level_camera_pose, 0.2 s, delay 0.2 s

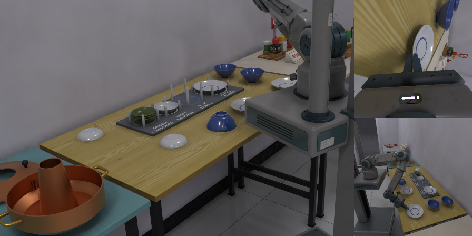R 473 656 1835, -24 60 76, -19 -80 57, 3. Base. Camera 679, -3 38 92, 100 8 0
R618664709476560576481420557003 B500500500

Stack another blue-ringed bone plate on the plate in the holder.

R618660709476560576481420557000
